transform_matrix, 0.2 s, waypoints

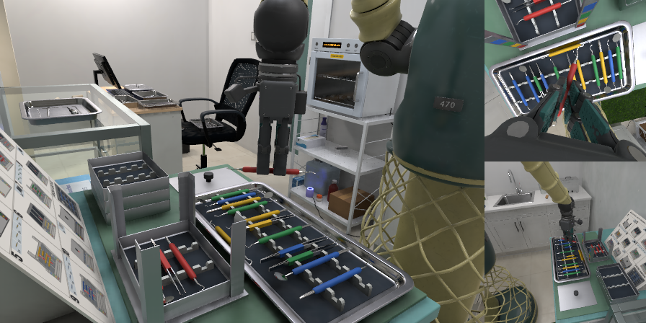R 686 -134 166, 1 0 -100, -72 -69 -1, 9. Camera 1109 223 375, -66 -67 -35, -72 69 3
matrix: 0.689 -0.725 0.008 0.686 -0.725 -0.689 0.002 -0.134 0.004 -0.007 -1.000 0.166; gripper: 0.009

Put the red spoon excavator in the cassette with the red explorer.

matrix: 0.455 -0.890 0.007 0.716 -0.890 -0.455 0.000 -0.139 0.003 -0.006 -1.000 0.191; gripper: 0.006
